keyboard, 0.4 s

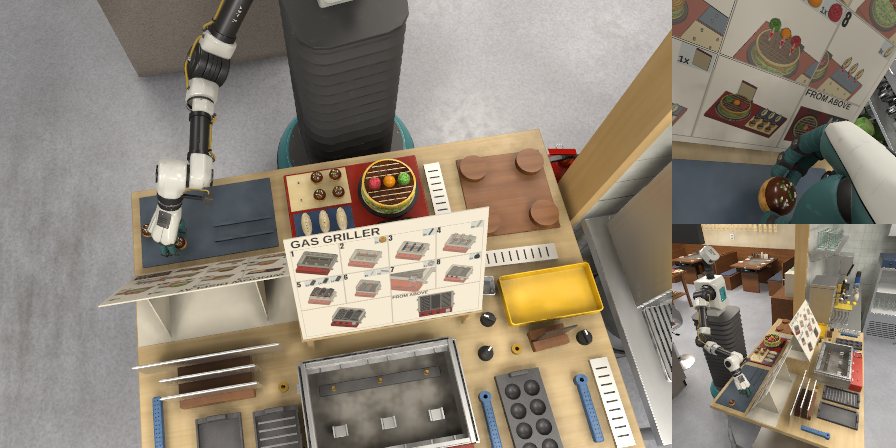R -450 1496 547, 0 100 0, -35 0 -94, 28, tips 15 25 124, 24 68 125, 6 68 125, -10 40 62, -21 39 56. Base. Camera 1538, -2 93 37, 100 2 0

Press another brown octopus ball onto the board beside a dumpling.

> r29 x14 ring 0 1 -4 little -1 1 -4
